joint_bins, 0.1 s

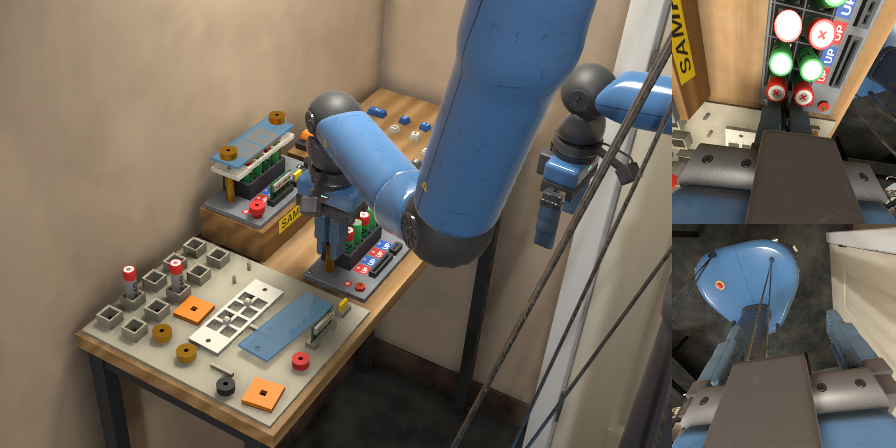R joints 1 -47 129 0 -82 -1, 151 -216 98, 0 0 -100, 0 -100 0, 94. L joints -32 8 81 0 -89 -54, 420 -1 57, -1 -1 -100, -100 -7 1, 13. Torso joints 833. Base. Camera -169 864 876, 45 -67 -60, -82 -58 3

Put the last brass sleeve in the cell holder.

128 128 128 128 128 128 255 128 128 128 128 128 128 63 128 128 128 128
